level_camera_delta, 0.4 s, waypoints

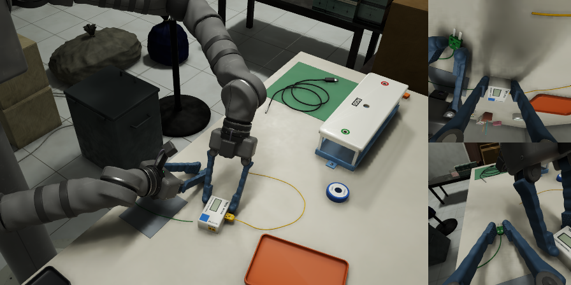R -31 765 729, 64 46 62, 70 0 -72, 14. L 21 760 633, -19 87 -46, 92 0 -38, 49. Camera 784, 1 67 74, 100 -1 0

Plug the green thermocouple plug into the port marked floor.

R463424411489494502486 L534434553490524500490
